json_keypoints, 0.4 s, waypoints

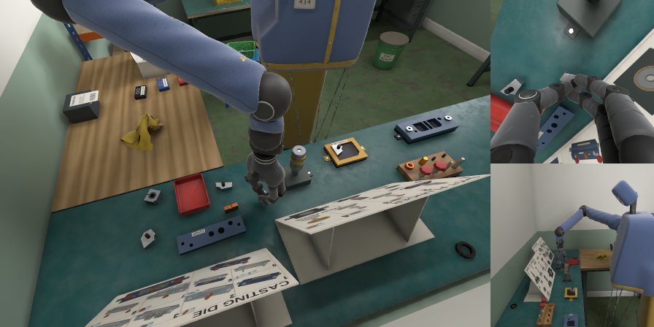R 668 -198 68, 0 -1 -100, 62 79 0, 0, tips 0 -11 175, 15 13 178, -15 1 174. Base. Camera 1044 -218 721, -60 -5 -80, -1 100 -5
{"arm": {"points": [668.2, -197.0, 187.7, 662.0, -205.5, 67.8, 674.4, -189.8, 67.7], "thumb": [0.0, -11.0, 174.8], "index": [15.2, 12.7, 178.0], "middle": [-15.2, 0.8, 173.7]}, "base": [0.0, 0.0, 0.000]}

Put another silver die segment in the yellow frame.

{"arm": {"points": [666.2, -182.9, 215.3, 660.4, -190.2, 95.2, 672.8, -174.5, 95.3], "thumb": [0.0, 4.0, 167.6], "index": [15.2, -4.6, 170.8], "middle": [-15.2, -4.5, 170.5]}}
